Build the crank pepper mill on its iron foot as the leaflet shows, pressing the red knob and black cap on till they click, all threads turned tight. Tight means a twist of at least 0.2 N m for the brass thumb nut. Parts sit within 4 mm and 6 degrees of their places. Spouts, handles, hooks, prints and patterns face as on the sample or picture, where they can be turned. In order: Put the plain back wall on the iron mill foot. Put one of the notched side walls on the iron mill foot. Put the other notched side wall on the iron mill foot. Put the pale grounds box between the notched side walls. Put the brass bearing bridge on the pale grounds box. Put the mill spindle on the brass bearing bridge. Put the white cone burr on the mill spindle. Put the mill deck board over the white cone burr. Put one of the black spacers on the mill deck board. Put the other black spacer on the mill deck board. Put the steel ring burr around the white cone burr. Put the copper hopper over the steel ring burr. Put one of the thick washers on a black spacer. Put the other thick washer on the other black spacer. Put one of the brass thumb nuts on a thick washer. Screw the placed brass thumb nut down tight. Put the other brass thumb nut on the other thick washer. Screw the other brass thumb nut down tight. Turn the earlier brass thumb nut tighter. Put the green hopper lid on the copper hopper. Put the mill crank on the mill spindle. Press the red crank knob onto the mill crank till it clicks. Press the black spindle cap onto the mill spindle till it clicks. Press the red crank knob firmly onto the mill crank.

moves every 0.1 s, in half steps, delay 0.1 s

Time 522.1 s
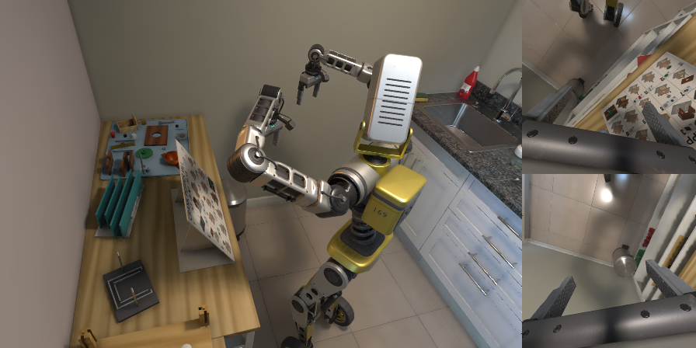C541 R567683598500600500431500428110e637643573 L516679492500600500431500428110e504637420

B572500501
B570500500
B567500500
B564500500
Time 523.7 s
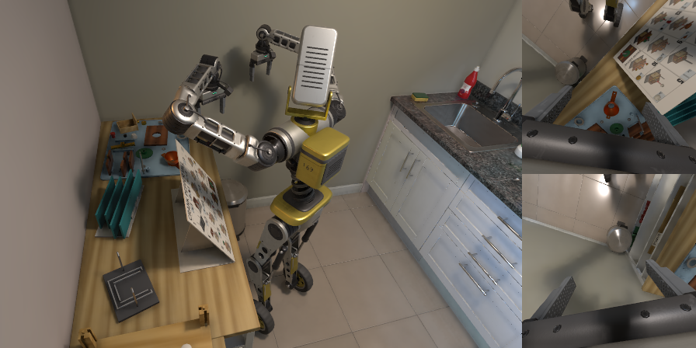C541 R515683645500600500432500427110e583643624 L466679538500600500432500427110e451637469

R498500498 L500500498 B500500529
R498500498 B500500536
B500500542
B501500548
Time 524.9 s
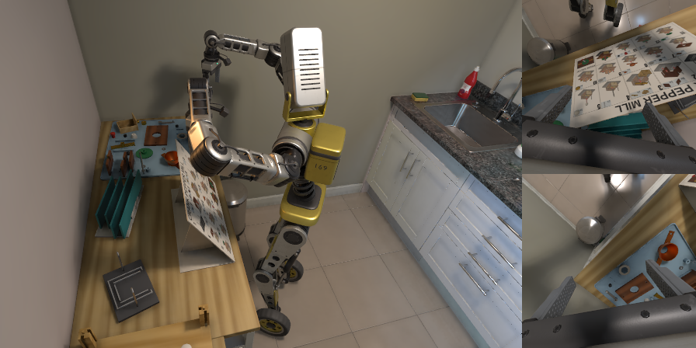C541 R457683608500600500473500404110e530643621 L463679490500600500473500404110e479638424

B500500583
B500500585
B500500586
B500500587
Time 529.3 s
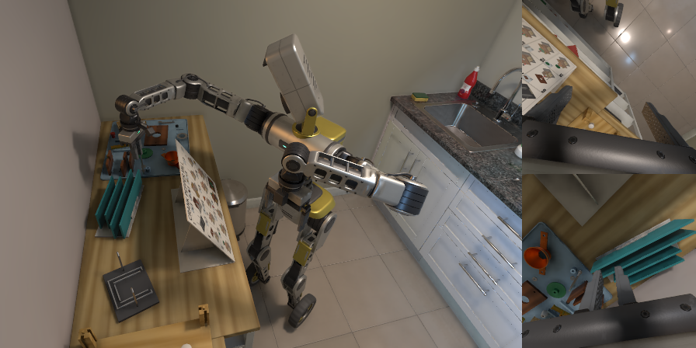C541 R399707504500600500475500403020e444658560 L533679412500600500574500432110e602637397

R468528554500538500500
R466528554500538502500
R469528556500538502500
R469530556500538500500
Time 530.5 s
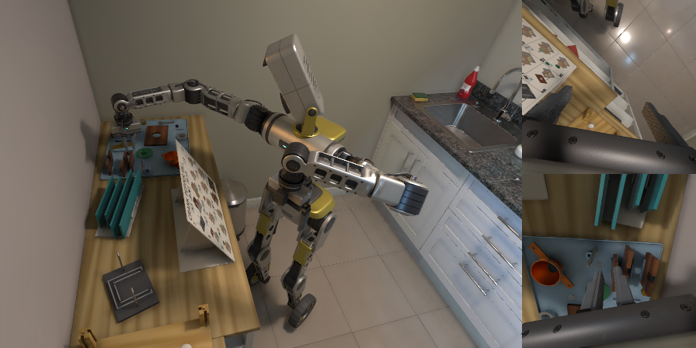C541 R379726540501600500410500456017e445667567 L533679412500600500574500432110e602637397

R472538550500536500500
R475540541500530500500
R485534524500518500500
R493522509
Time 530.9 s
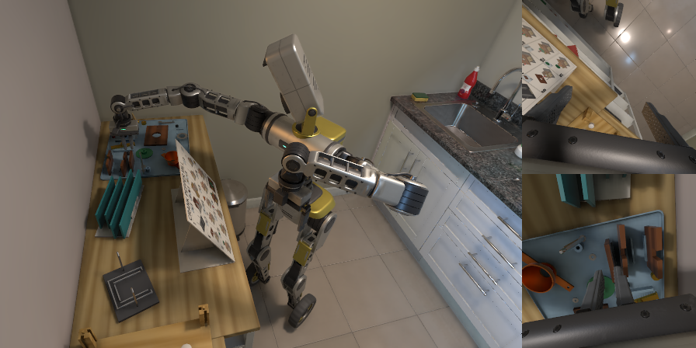C541 R373734550501600500402501479017e444670564 L533679412500600500574500432110e602637397

hold
R500502500
hold
hold
R500512502500500500504
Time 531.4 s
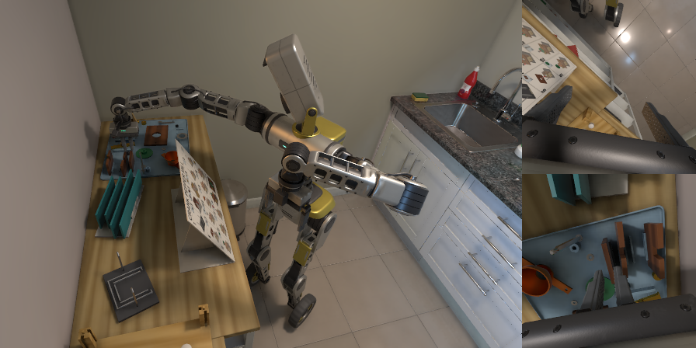C541 R373736550500600500402500480017e443671563 L533679412500600500574500432110e602637397

R500526502
R498540502
R498544500
R500542500
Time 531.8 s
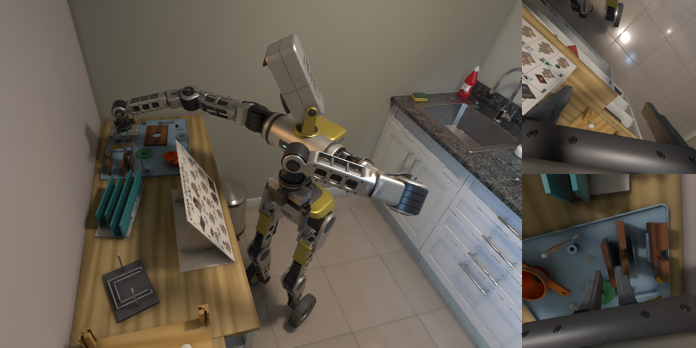C541 R373741550500600500402500480021e443673562 L533679412500600500574500432110e602637397

R500536500
R500526500
R500516500
R500508500
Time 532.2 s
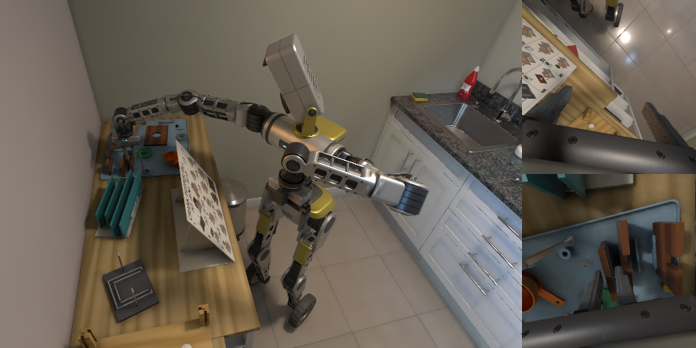C541 R373749551501600500402500480021e442676560 L533679412500600500574500432110e602637397

hold
hold
R500498500500500502479
hold
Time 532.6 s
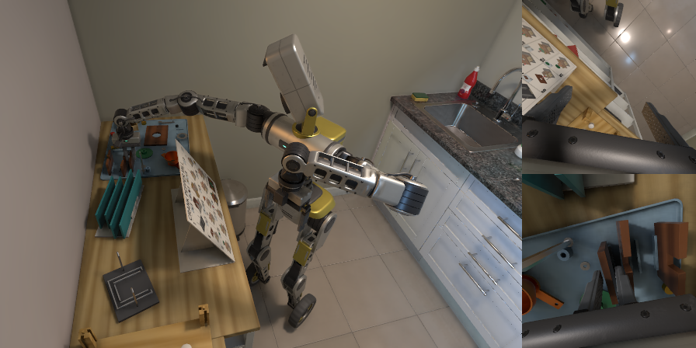C541 R373750551500600500402500480021e442677560 L533679412500600500574500432110e602637397

R500500500500500500500
hold
hold
hold
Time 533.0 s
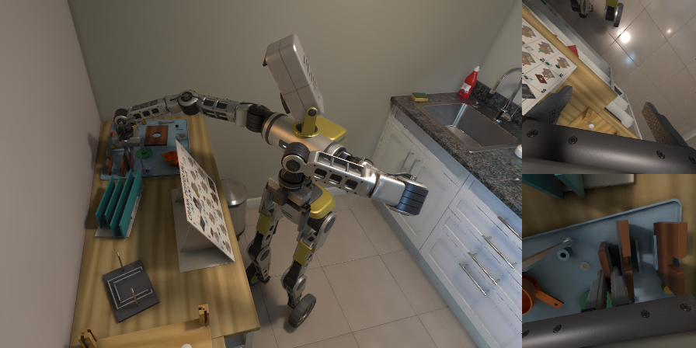C541 R373749550500600500402500480009e442676560 L533679412500600500574500432110e602637397

R500482500
R502462502
R506436503
R515418506
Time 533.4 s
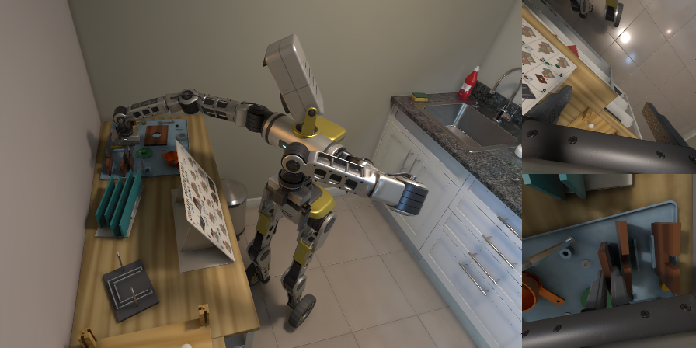C541 R373746551500600500402500480009e443675562 L533679412500600500574500432110e602637397

R530412513
R544416517
R551420520
R551422520
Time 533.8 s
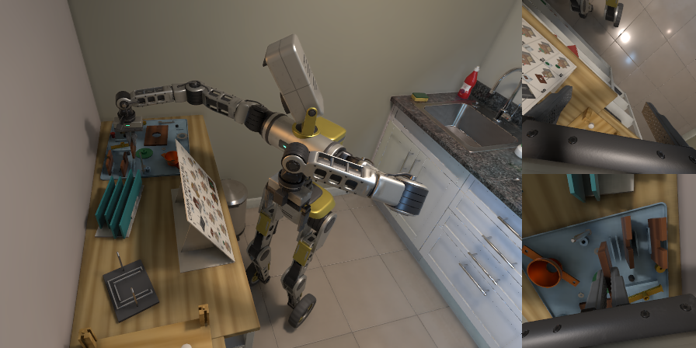C541 R379728553499600500402499480009e448671573 L533679412500600500574500432110e602637397

R544432517
R534446512
R519470508
hold
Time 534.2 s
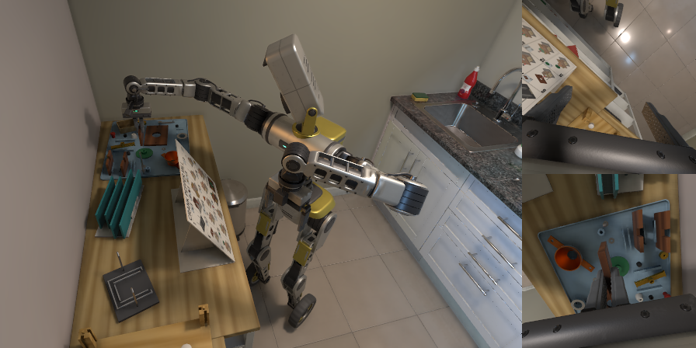C541 R388713556499600500402499480009e454673582 L533679412500600500574500432110e602637397

hold
hold
hold
hold
B500500502
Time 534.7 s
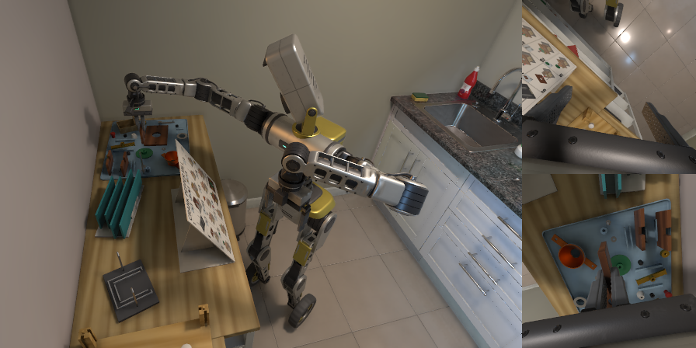C541 R389712557500600500402500480009e454673583 L533679412500600500574500432110e602637397

B500500509
B500500519
B500500530
R500500496 B500500539
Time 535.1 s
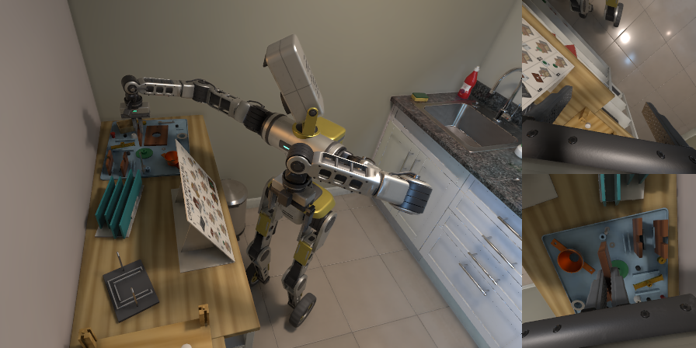C541 R387712550500600500403500477009e452673580 L536679411500600500576500435110e605637398

L502500500 B500500548
B500500556
B500500564
R500498498 B500500570
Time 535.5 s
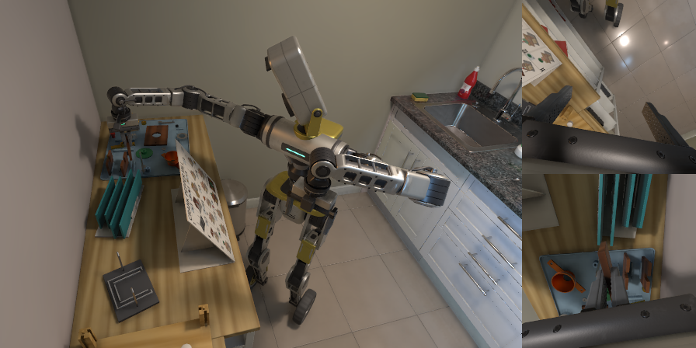C541 R382712523500600500407500462009e443673564 L551679408500600500585500447110e620637405

B500500575
B500500578
L502500500 B500500581
B500500582
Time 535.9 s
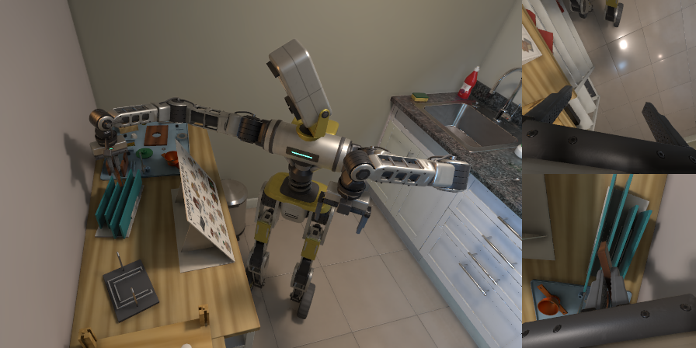C541 R384712482500600500418500443009e434673536 L574679408500600500595500468110e641637420

B500500582
B500500580
R500500500 L500500500 B500500577
B500500573
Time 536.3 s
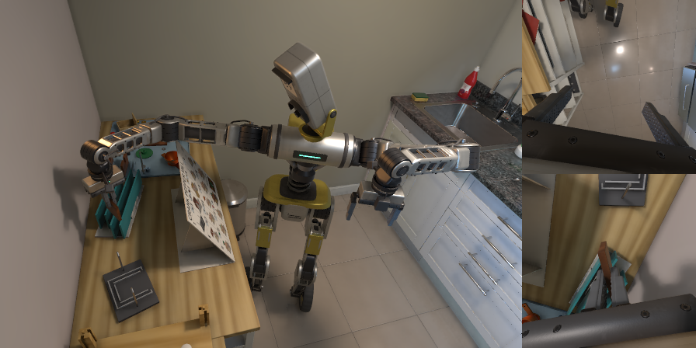C541 R395712440500600500434500425009e431673504 L598679414500600500600500491110e660638442

B500500568
B500500562
B500500554
R500500503 L498500499 B500500546
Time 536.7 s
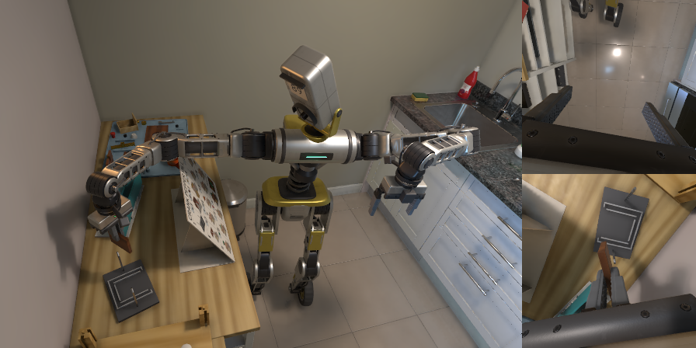C541 R412712409500600500450500413009e434673478 L616679423500600500599500511110e671638463

B500500537
R499500501 B500500527
B500500517
R497500503 L497500500
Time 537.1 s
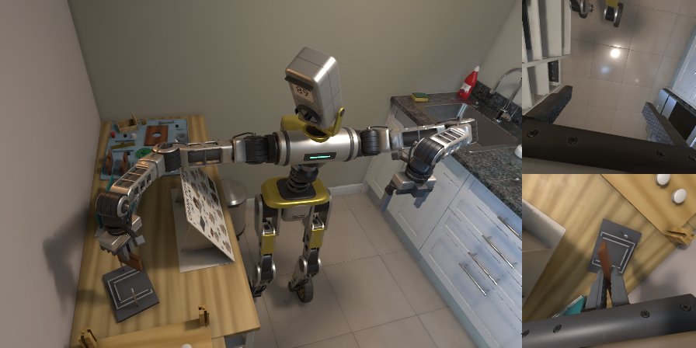C541 R422712394500600500459500409009e439673464 L624679428500600500598500521110e676638476

R497500503
hold
hold
hold
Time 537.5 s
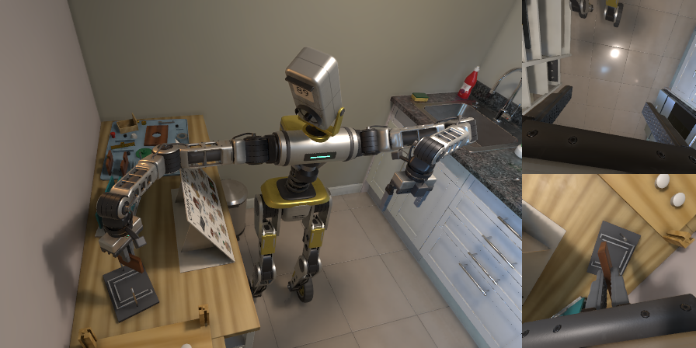C541 R423712394500600500460500408009e439673463 L624679429500600500598500522110e676637477

R493510498500508500500
R482524498500516500500
R469542496500526500500
R464552492500532500500
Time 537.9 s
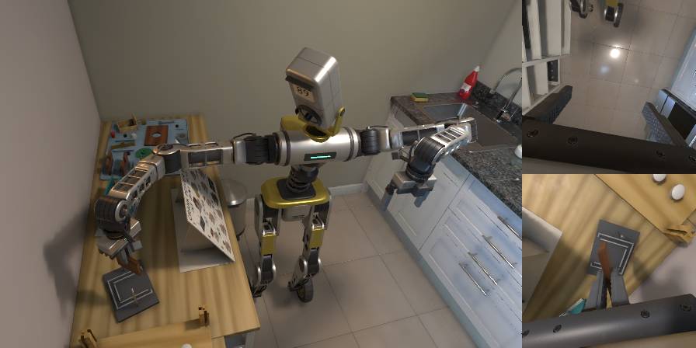C541 R420716394500600500453500412009e439673462 L624679429500600500598500522110e676637477

R461556492500536500500
R461556492499536501500
R458556492499538501500
R458556492500536500500
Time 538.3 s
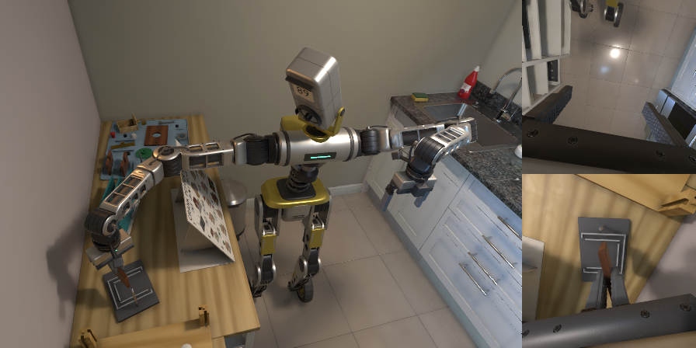C541 R412728392500600500431500427009e440673459 L624679429500600500598500522110e676637477

R462560494500532500500
R469560496499528501500
R482542498499518501500
R493522498
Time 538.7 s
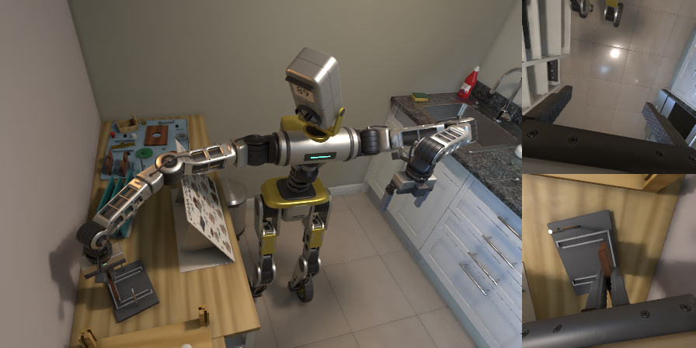C541 R404740391500600500417500445009e444674451 L624679428500600500598500522110e676637477

R501508499
hold
hold
hold
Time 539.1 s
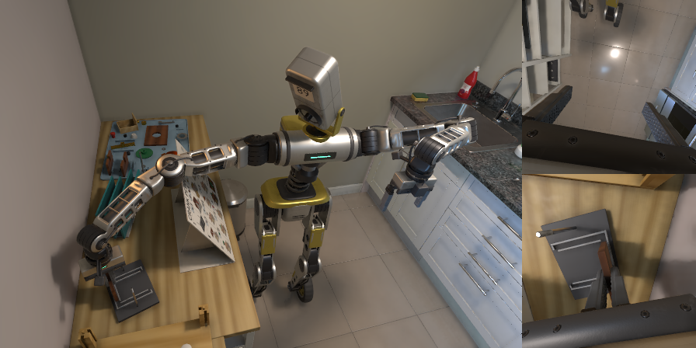C541 R404742391500600499416500446009e444675450 L624679429500600500598500522110e676637477

R501508499
R503514497501498501500
R503516497
R501514499
R500512500
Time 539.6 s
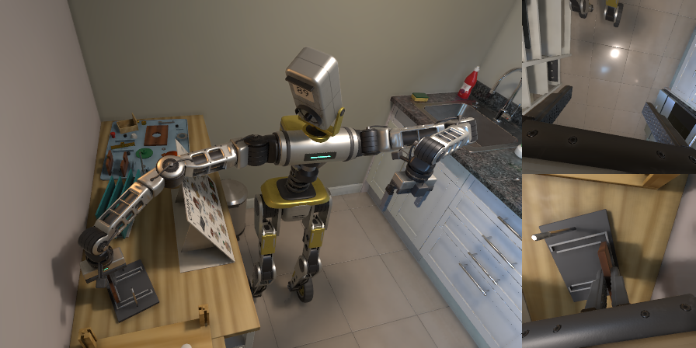C541 R405744390499600500416499445009e445675449 L624679428500600500598500522110e676637477

R500510500
hold
hold
hold
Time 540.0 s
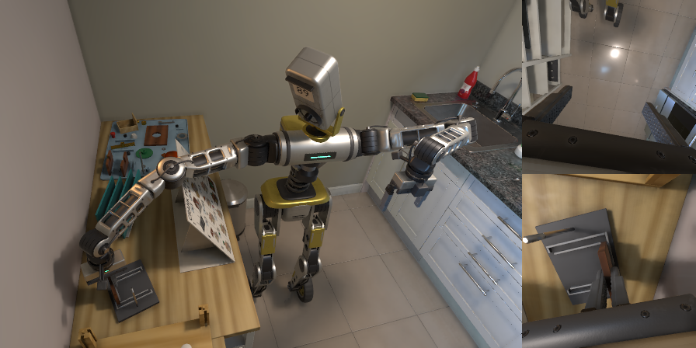C541 R405747390499600500416499445009e445676448 L624679429500600500598500522110e676637477

R500504500
R500508500
hold
hold
hold
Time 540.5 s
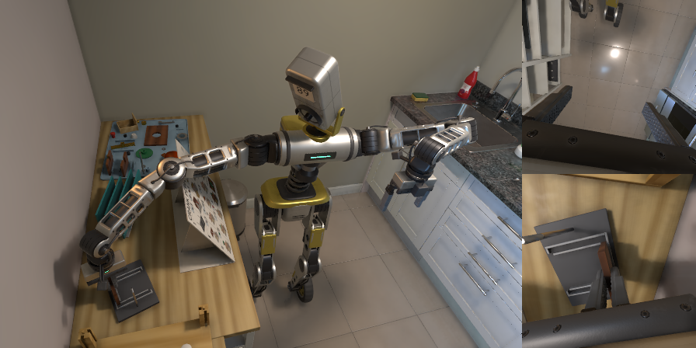C541 R405747390499600500416499445009e445676448 L624679429500600500598500522110e676637477

R500502500501500499511
hold
hold
hold
hold
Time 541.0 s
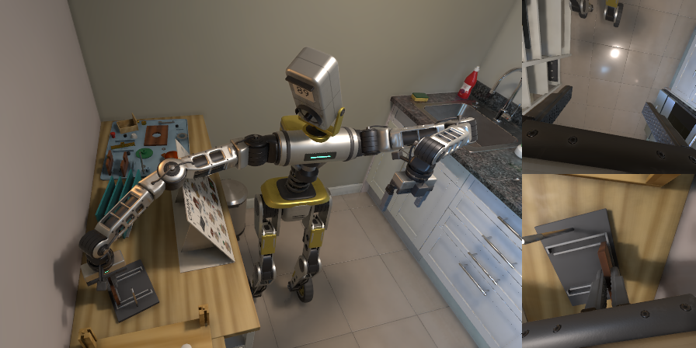C541 R405747390500600500416500445009e446676447 L624679429500600500598500522110e676637477

hold
R500492500
R500476500
R503456500
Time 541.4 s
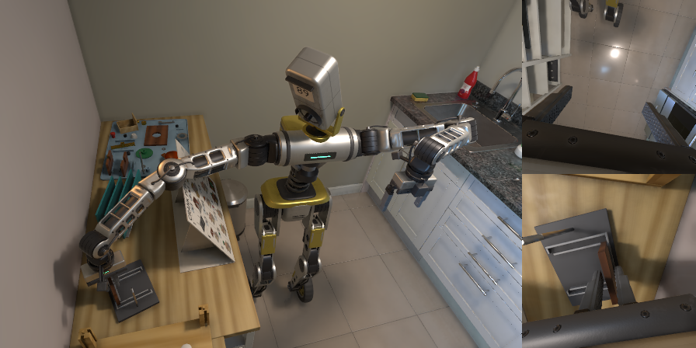C541 R405747390500600501416500445020e446676447 L624679429500600500598500522110e676637477

R507434502
R524426503
R549432507
R562444509
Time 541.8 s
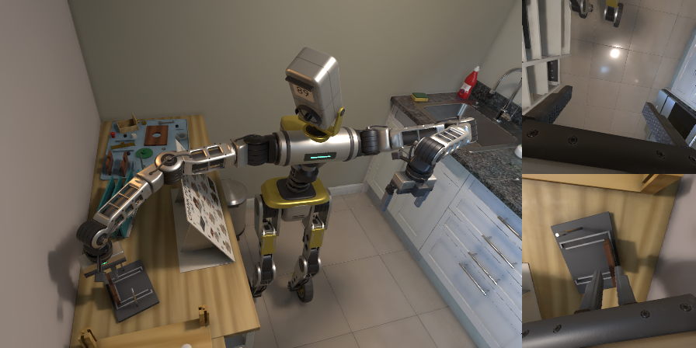C541 R407735390500600500416500445020e443673453 L624679429500600500598500522110e676637477

R560452508
R545468505
R521486503
R504498502
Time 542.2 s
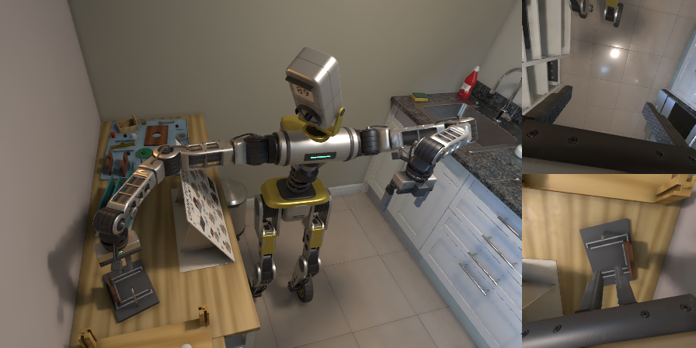C541 R419724392499600500416500445020e440674461 L624679429500600500598500522110e676637477

R500500500
hold
B500500497
B500500490
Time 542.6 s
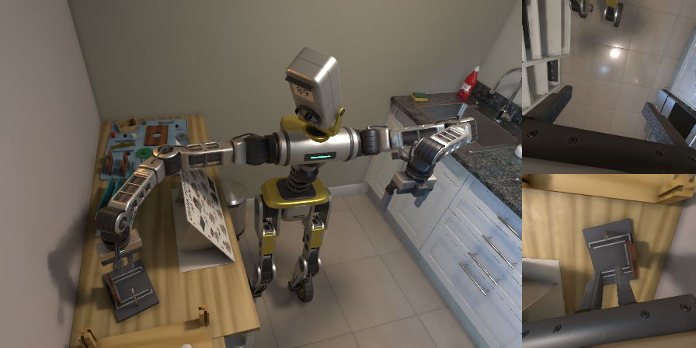C541 R419724392500600500416500445020e440674461 L624679429500600500598500522110e676637477

B500500480
B500500469
R497500503 L497500500 B500500458
B500500449
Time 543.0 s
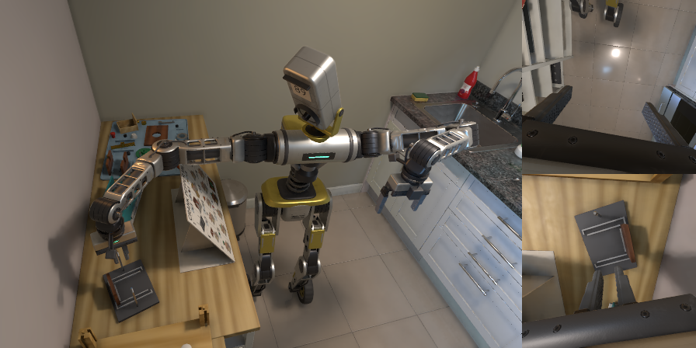C541 R412724402500600501413500451020e437674468 L618679424500600500599500515110e674637471

B500500441
B500500434
R499500502 B500500428
L498500499 B500500424
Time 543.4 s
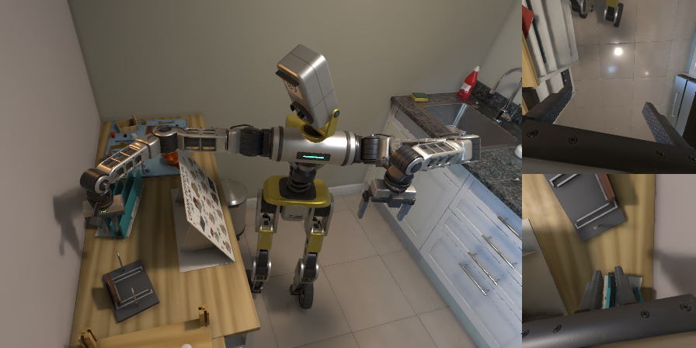C541 R395724432500600501405500468020e432674490 L602679416500600500600500497110e666637453

B500500421
B500500419
B500500419
B500500420
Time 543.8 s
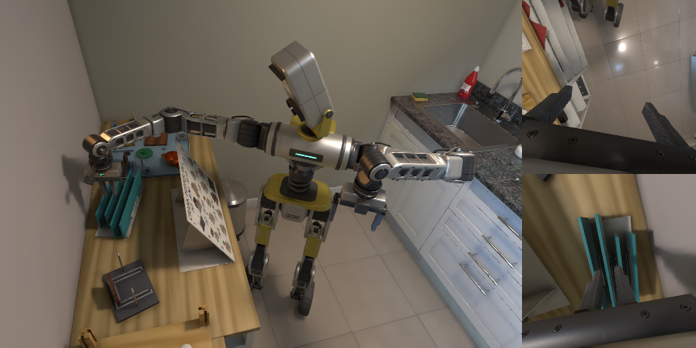C541 R381724473500600500400500491020e431674521 L579679409500600500596500473110e650637430

B500500424
B500500428
B500500434
B500500441
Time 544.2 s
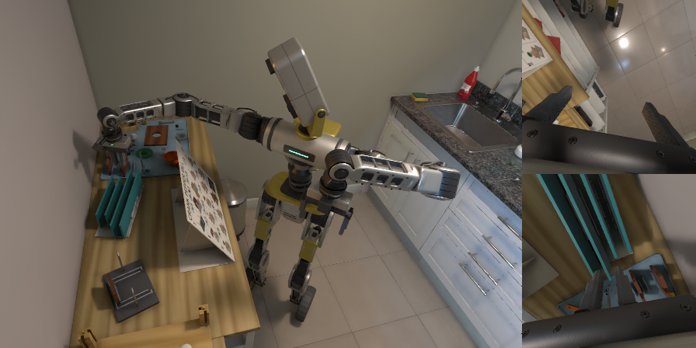C541 R378724514500600500401500513020e438674550 L556679407500600500588500452110e630637412

B500500450
R500500498 L502500500 B500500460
B500500470
R500500498 L502500498 B500500480
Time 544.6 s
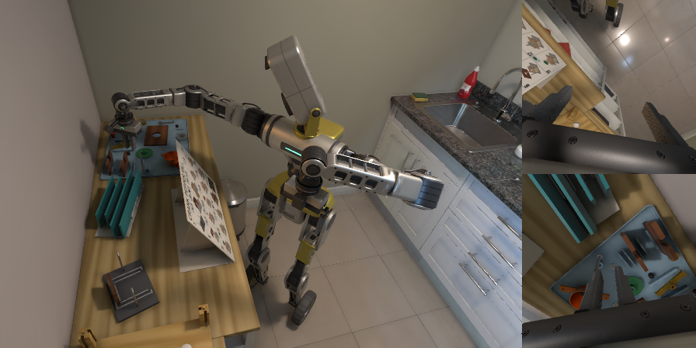C541 R381724540500600500404500527020e446674569 L543679409500600500580500441110e614637403

R500500498 B500500490
R500500496 L502500498
L502500500
hold
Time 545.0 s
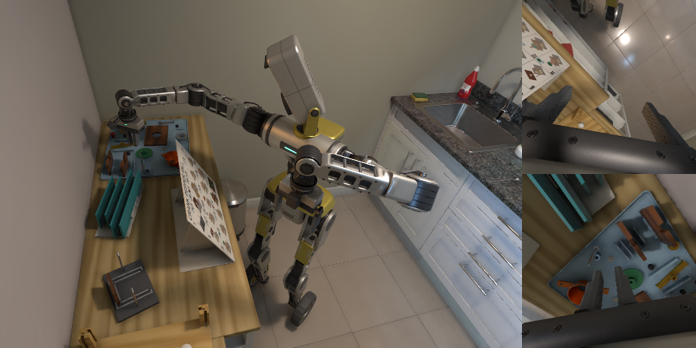C541 R382724544500600500404500529020e448674573 L540679410500600500579500439110e611637401

hold
R500478500
R498462500502498500500
R488478494508488498500
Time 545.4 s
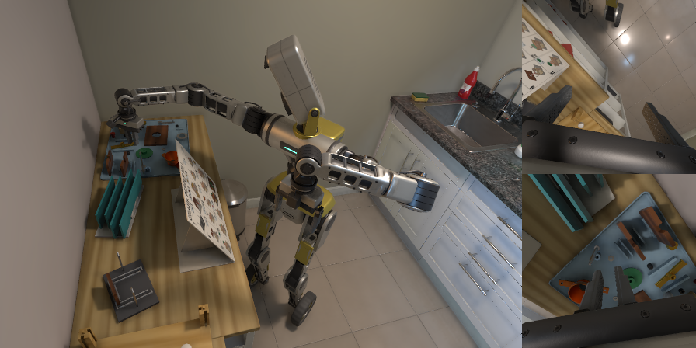C541 R382721544500600500404500529020e448673572 L540679410500600500579500439110e611638401

R476512489514478497505
R467538487520472497500
R465548487522470497500
R463550485524470497500
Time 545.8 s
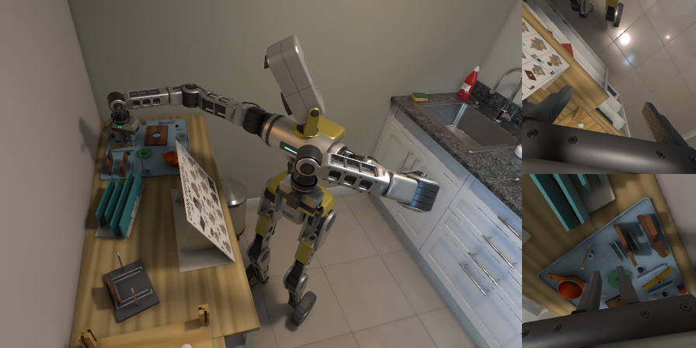C541 R377724542501599512401500513025e443671565 L540679410500600500579500439110e611637401

R463552485524470499500
R465556485520470501500
R470554489516474501500
R482540495510486502500
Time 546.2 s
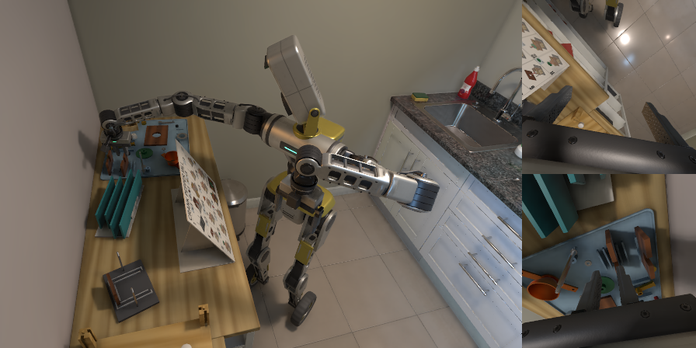C541 R369736539498596527400500491025e438672549 L540679410500600500579500438110e611637401

R492524498
R498510500
hold
hold
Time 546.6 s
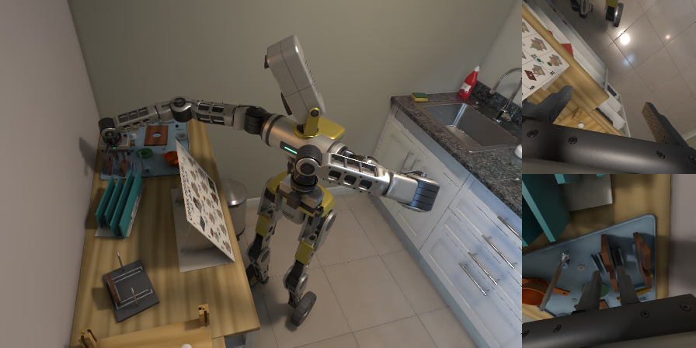C541 R367741539496595530401500488025e437675544 L540679410500600500579500438110e611637401

hold
R500512500500498500500
R500528500
R500536500
R500536500
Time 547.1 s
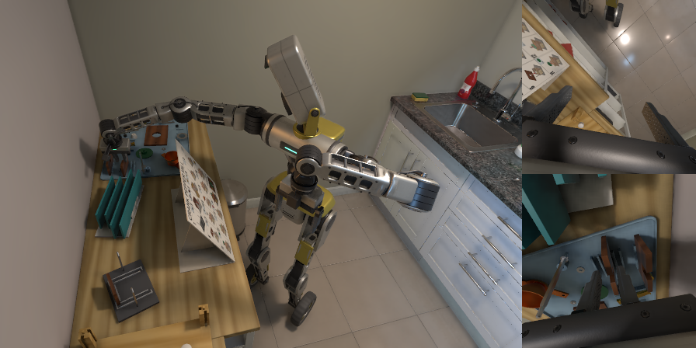C541 R367743539496595530401500487025e437676543 L540679410500600500579500438110e611637401

R500528500
R500518500
R500508500
hold
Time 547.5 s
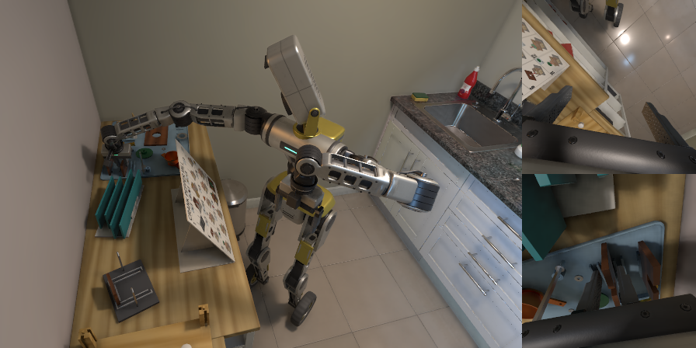C541 R367749539496595530401500487025e437679542 L540679410500600500579500438110e611637401

hold
R500500500500500500476
hold
hold
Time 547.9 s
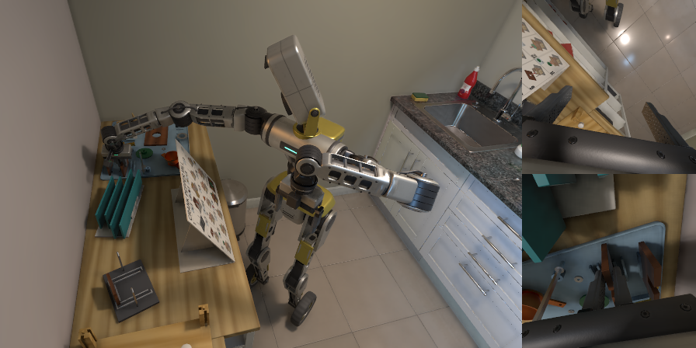C541 R367750539496595530401500487009e437679541 L540679410500600500579500438110e611637401

hold
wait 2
R500478500
R502452498
R510424488
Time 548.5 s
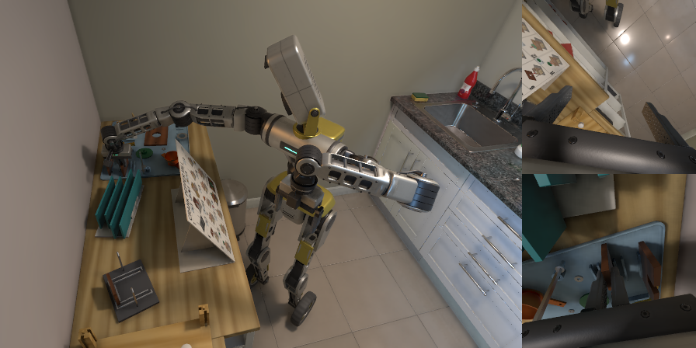C541 R367748539496595530401500487009e437679542 L540679410500600500579500438110e611638401

R521410475
R530408461
R538418452e507460520
R549442436
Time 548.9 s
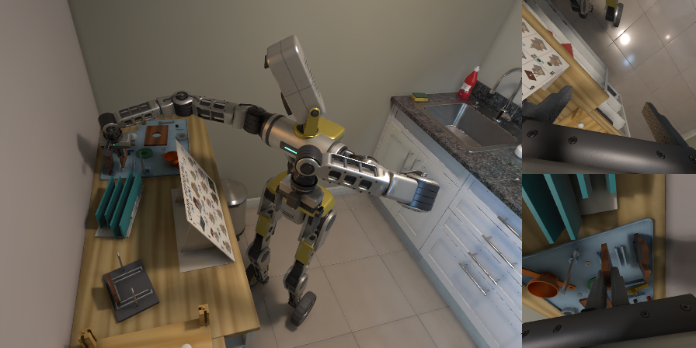C541 R371731534496595530401500487009e438670549 L540679410500600500579500438110e611637401

R561468423
R565484415
R565488415
R555490428
